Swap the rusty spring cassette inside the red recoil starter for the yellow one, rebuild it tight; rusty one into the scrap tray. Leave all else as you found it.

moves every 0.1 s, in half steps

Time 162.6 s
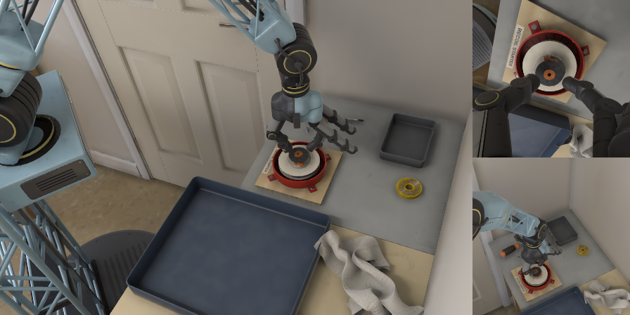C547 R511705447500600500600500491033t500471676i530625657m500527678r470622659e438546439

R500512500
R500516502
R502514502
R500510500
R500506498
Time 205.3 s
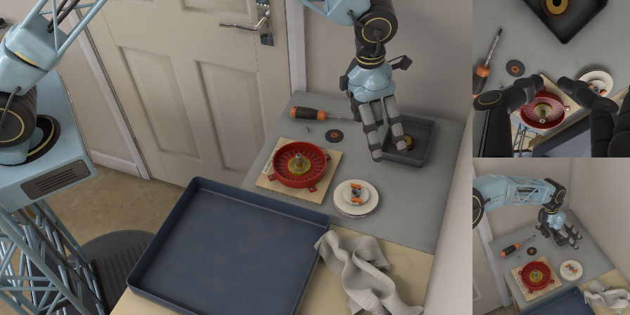C547 R553698456499600500520500402018t500477675i530620661m500518677r470623658e454566460

R602518521498584498500t500500501i500503497m500501501r500501499
R594528522501578496500t500497502i500508493m500507503r500503498
R584536518501570496500t500495502
R567546513500556498500i500505496m500505501
R549552511500540498500i500501498
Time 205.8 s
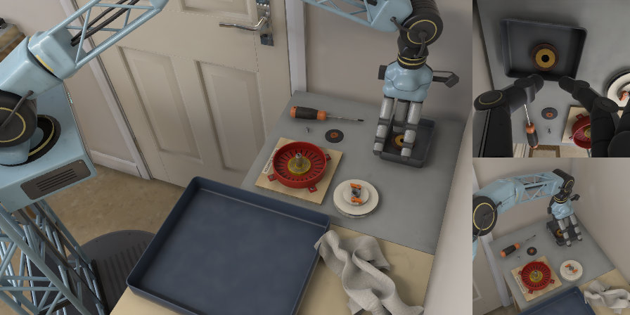C547 R575707461499600500458499409022t500476676i530624657m500522678r470625656e468592466

R528552505500524498500
R512544500i500501499
R502534498500502498500
R500522500
hold
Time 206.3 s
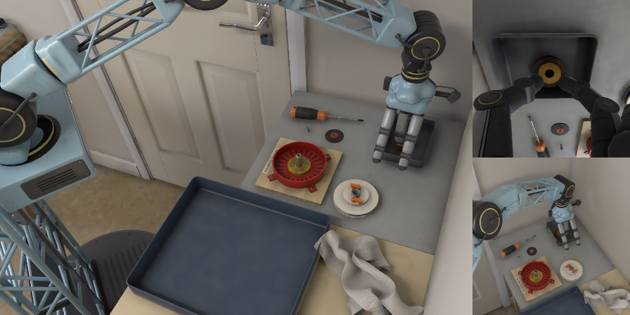C547 R577717462499600500451500413023t500476676i530625656m500522678r470625657e472602467

hold
hold
hold
R498504502
R493510503
R493516503
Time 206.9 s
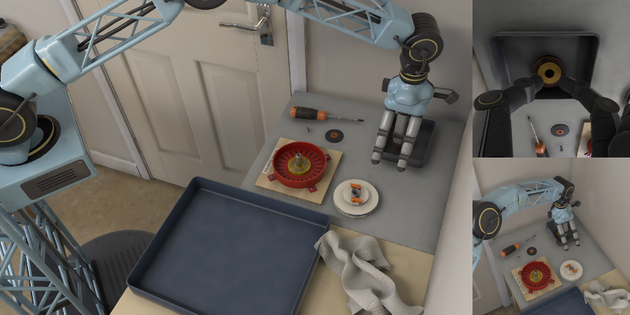C547 R577718462500600500451500413023t500476676i530625657m500522678r470625657e471602467

R493518503
R496514501500500498500
R498510502
hold
hold
Rt500501500m500499500
